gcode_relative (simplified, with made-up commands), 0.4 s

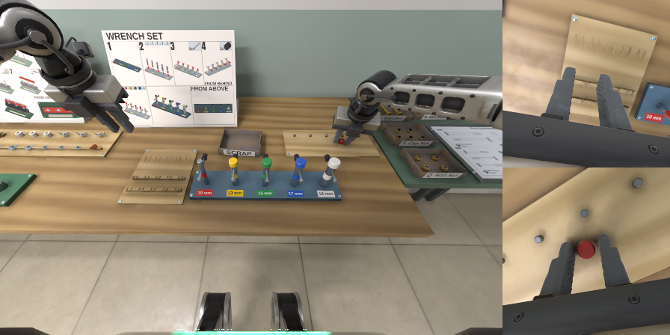R 579 -304 21, 25 -7 -97, -29 -96 0, 28. L 472 312 155, 21 -1 -98, -1 -100 0, 25. Base. Head 0 50. Camera 117 0 426, 64 0 -77, 0 -100 0

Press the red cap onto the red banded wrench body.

T1 G91 G1 X0.1 Y0.8 Z11.8 A0.0 B0.0 C0.0 S0.2
